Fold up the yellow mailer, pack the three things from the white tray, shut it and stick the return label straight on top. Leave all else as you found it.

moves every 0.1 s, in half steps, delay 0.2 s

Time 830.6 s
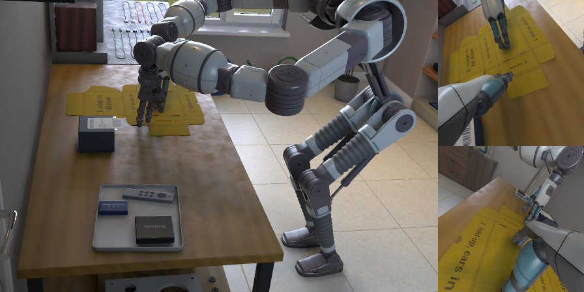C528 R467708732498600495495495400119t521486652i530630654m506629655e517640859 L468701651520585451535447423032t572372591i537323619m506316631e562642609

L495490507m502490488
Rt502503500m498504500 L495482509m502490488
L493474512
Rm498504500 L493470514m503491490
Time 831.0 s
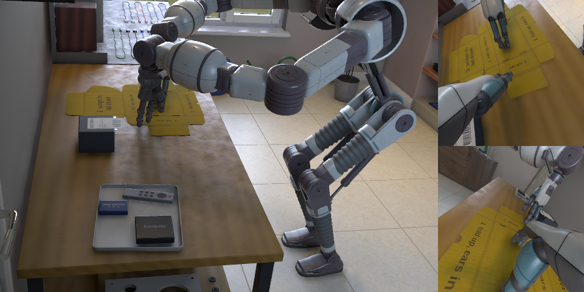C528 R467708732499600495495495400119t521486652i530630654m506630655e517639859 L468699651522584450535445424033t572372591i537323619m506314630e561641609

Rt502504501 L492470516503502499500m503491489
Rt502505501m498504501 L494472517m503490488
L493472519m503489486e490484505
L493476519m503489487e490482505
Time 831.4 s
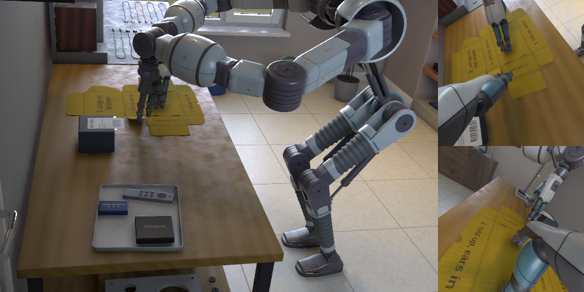C528 R467708732499600496495496400119t521486651i530630654m506630654e517639859 L468693652522583449535445424033t572372591i537323619m506314630e560639610

Rt502504501 L493486514m503489487
Lm502492490
Lm501495493
Lm500498497
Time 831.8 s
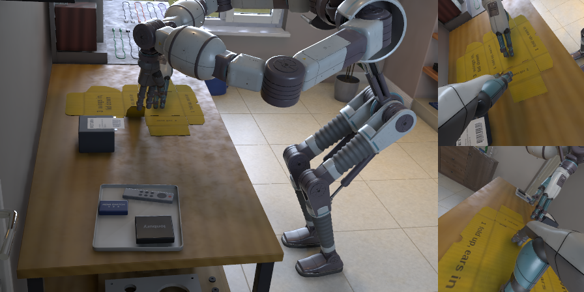C528 R467708732499600496495496400119t522488651i530630654m506631654e517639858 L467688655521584450534446423038t572372591i537323619m508304617e559636611

Rm498503501 Lm499500499
Lm499500500
L494506498m498500500
Rt502504501 L493506497m498504506
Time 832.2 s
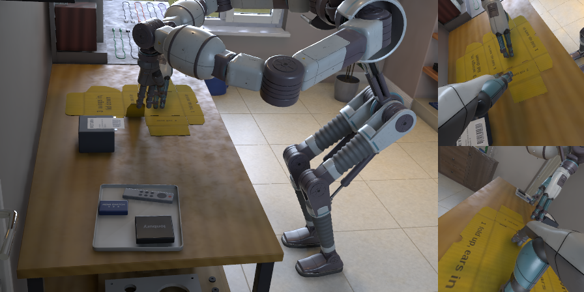C528 R467708732499600496495496400119t522488651i530630654m506631655e517639858 L467688655522584450534446423039t572372591i537323619m508302615e558636611

Lm498506509
Lm499505507
Lm500505505
Rm497502501 Lm500504504
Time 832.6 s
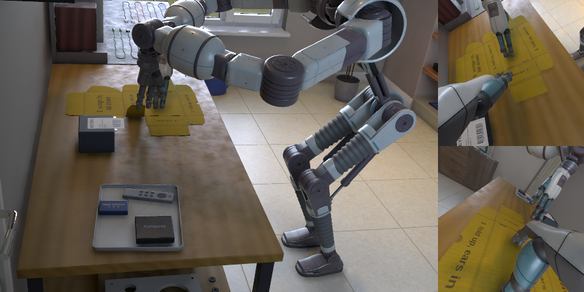C528 R467708732499600496495496400119t522488652i530630654m506631655e517639858 L467689655522584450534446423037t572372591i537323619m506307622e558636611

Rm497502500 Lm500501500
Lm500500499
Lm500500499
Rm498502501 Lm500495494
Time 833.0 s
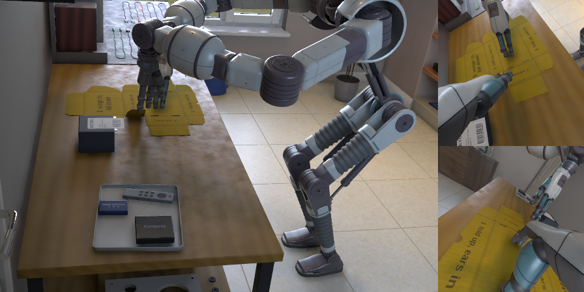C528 R467708732499600496495496400119t522488652i530630654m506631654e517639858 L467689655522584450534446423033t572372591i537323619m506315631e558636611

hold
hold
hold
R499530497508502496500m498502502 Lm500500499
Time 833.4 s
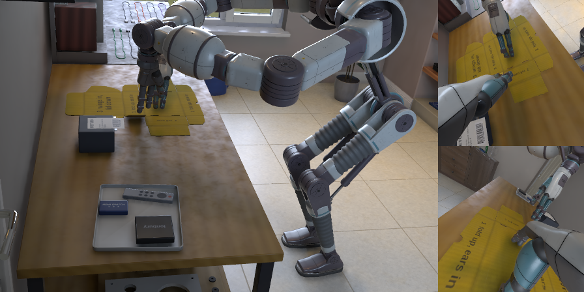C528 R467708732499600496495496400119t522488652i530630654m505631654e517639858 L467689655521584450534446423033t572372591i537323619m506314630e558636611

hold
Rt501503500 L496506492
L501508475m500495493
L504516461
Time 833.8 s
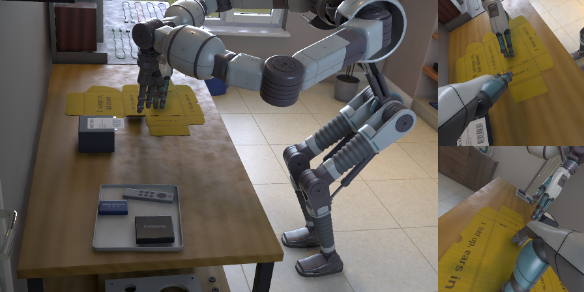C528 R467708732499600496495496400119t522489652i530630654m506630654e517639858 L467689655521584450534446423032t572372591i537323619m506317633e558636611

Rm498502501 L505534459
L501552468
Rt501504501 L498562482
L495558496
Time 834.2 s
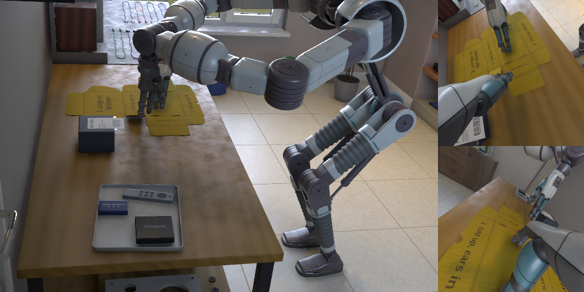C528 R467708732499600496495496400119t522488651i530630654m506630655e517639858 L468694648522584450534446423033t572372591i537323619m506314631e562639608

L492538516
L490518528
L492510522m500496494
Lm501495493
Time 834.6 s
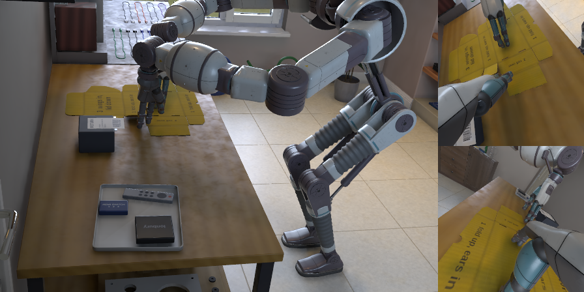C528 R467708732499600496495496400119t522488651i530630654m506630655e517639858 L468701650521585451534447423033t572372591i537323619m506314631e562643609

Lm501495493
Lm501495492
L496508499m501495492
Lm501495492
Lm501496492
Lm501496492
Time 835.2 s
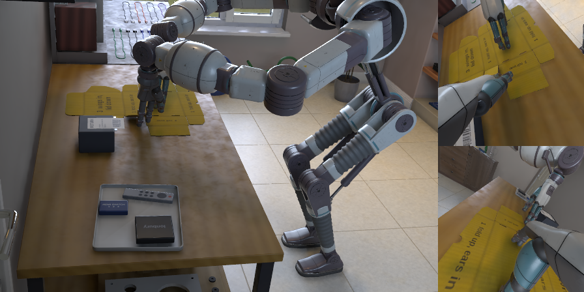C528 R467708732499600496495496400119t522488651i530630654m506630655e517639858 L467701651521585451535447423034t572372591i537323619m506312629e561643610

Rm498503501 Lm500500497
Lm500499495
Lm500499496
Lm500499497
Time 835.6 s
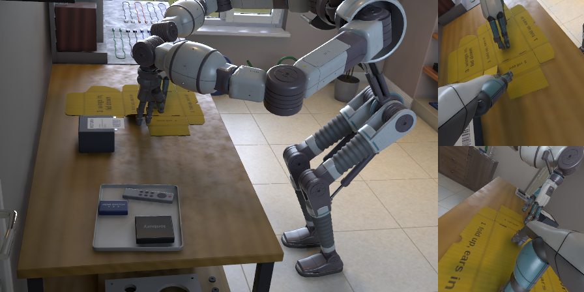C528 R467708732499600496495496400119t522488651i530630654m506630655e517639858 L467701651521584450534446423035t572372591i537323619m507309622e561643610

Rt500504501 Lm500499499
Lm500499501
L495502502m500500503e498492499
L494498504m500502505
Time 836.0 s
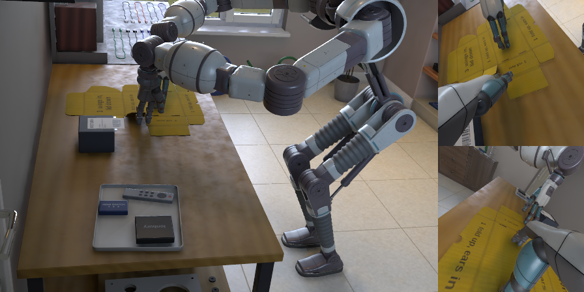C528 R467708732499600496495496400119t522488651i530630654m506630655e517639858 L467701651521584450534446423036t572372591i537323619m507309619e561643610

L494490504m500502504
Rm498504500 L495486502m500503505
L495480502m500501502
L496478505
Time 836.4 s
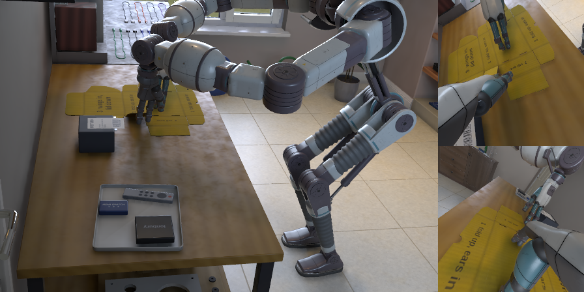C528 R467708732499600496495496400119t522488651i530630654m506630655e517639858 L467699652521584450534446423035t572372591i537323619m507310624e560641610

L495474507
Rm498504501 L495474507
L493474508
L492476510
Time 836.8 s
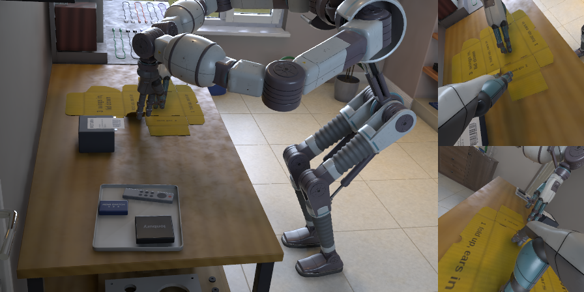C528 R467708732499600496495496400119t522488651i530630654m506630654e517639858 L467694653521584450534446423034t572372591i537323619m507311626e559639610

L493486508
hold
L496504499m499499500
L496504499
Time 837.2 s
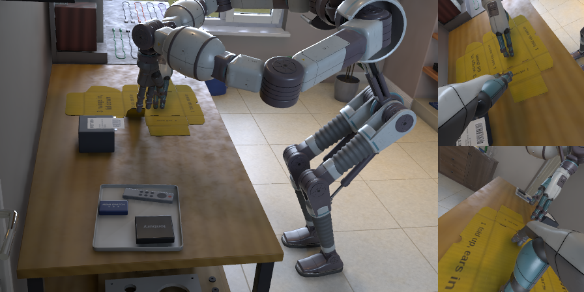C528 R467708732499600496495496400119t522488651i530630654m506630654e517639858 L467689655521584450534446423034t572372591i537323619m506311626e558637611

hold
Lm500502502
Rm498504502 Lm500503503
hold
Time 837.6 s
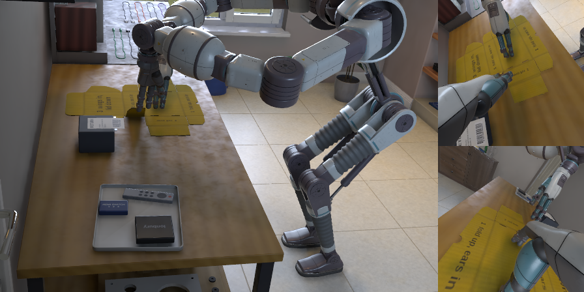C528 R467708732499600496495496400119t522488651i530630654m506630654e517639858 L467689655522584450534446423035t572372591i537323619m506310626e558637611

Lm501499498
Rm498504501 Lm501497496
Lm501497497
Rm498504500 Lm500496496
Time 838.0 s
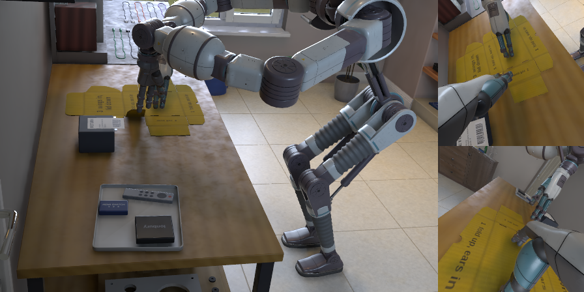C528 R467708732499600496495496400119t522488651i530630654m506630655e517639858 L467689655521584450534446423033t572372591i537323619m506313629e558637611

Lm500497496
Lm500497496
L496506494
Rm498504500 L499506478
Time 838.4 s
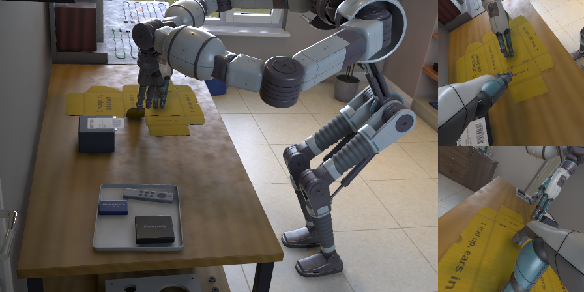C528 R467708732499600496495496400119t522488651i530630654m506630655e517639858 L467689655521584450534446423035t572372591i537323619m506311626e558637611

L504512461m500499499
L503530456m500501501e520502482
L502550465m500502502
Rm498504501 L499562480
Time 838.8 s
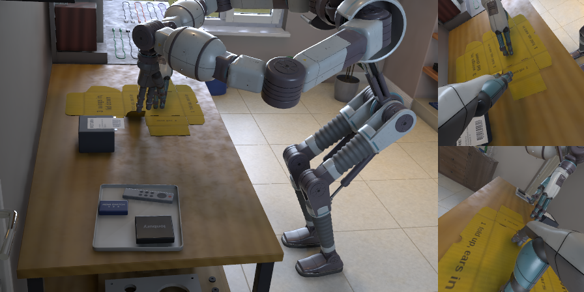C528 R467708732499600496495496400119t522488651i530630654m506630654e517639858 L468690650521584450534446423036t572372591i537323619m506308623e561638608

L496562494
L493540514
L490518528
L491506524
